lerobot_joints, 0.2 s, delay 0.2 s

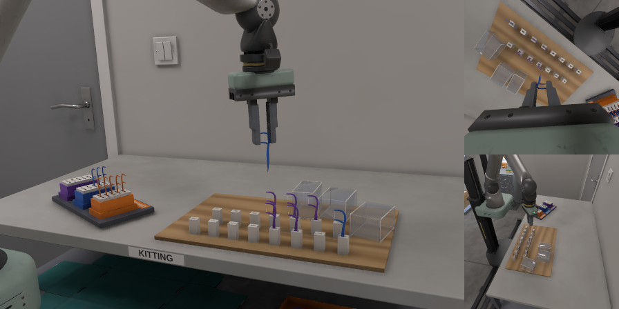R joints 27 25 -16 94 7 60 96, 451 -336 188, 1 -2 -100, -64 77 -2, 19. Torso joints 521. Base. Camera -343 -639 359, 88 41 -23, 41 -91 -5
{"j1.pos": 27.3, "j2.pos": 25.3, "j3.pos": -15.5, "j4.pos": 94.2, "j5.pos": 7.0, "j6.pos": 60.3, "j7.pos": 95.6, "grip.pos": 17, "t1.pos": 521.0, "forward.pos": 0.0, "left.pos": 0.0, "turn_left.pos": 0.0}

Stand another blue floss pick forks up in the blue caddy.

{"j1.pos": 22.2, "j2.pos": 16.6, "j3.pos": -8.1, "j4.pos": 106.5, "j5.pos": 2.5, "j6.pos": 56.8, "j7.pos": 75.5, "grip.pos": 15, "t1.pos": 521.0, "forward.pos": 0.0, "left.pos": 0.0, "turn_left.pos": 0.0}
